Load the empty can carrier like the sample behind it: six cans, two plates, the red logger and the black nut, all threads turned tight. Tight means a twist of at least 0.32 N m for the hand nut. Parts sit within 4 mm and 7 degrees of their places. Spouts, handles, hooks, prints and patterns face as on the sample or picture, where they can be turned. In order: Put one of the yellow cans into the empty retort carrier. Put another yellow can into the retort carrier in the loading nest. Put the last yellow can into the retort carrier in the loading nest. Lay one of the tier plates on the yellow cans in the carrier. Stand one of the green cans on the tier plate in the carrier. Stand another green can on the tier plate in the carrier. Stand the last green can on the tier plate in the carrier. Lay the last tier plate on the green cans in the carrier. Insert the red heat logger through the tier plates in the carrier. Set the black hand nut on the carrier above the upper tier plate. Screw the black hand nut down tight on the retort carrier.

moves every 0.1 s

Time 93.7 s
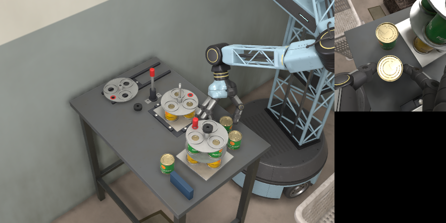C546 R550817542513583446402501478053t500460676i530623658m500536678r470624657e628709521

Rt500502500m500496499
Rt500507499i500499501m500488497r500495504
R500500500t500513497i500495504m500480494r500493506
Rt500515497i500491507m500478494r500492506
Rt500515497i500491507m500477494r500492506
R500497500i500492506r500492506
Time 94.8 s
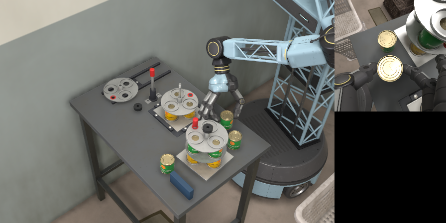C546 R550806542512583446402500480049t500462676i530604672m500534678r470604671e630703521

R486457495500511500500r500491504e503463498
R477461493500518500500e503461500
R468465492500525500500i500497501r500495502e505462501
R463469492500530500500e505463503
R460472495499533500500e507465503
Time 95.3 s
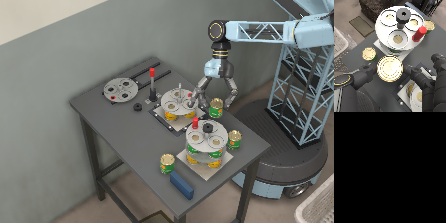C546 R536786539492583445401501516049t500462676i530598675m500534678r470595676e632683521

R460474499500534501500i500497501e511468504
R461475504500534501500e513471504
R463477508500534501500e510473505
R464482513500535501500e510479504
R465487517501535501500
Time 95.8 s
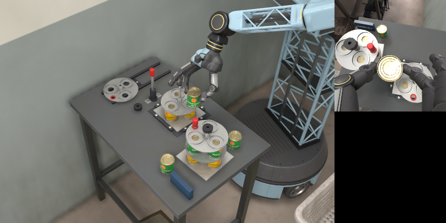C546 R515774542462583460430502571049t500462676i530595676m500534678r470595676e635667523

R467493522501534501500
R468498527501534501500e491487504
R471506528500532501500e487494502
R478515525500526501500e485501500
R484526520501519501500e483512498
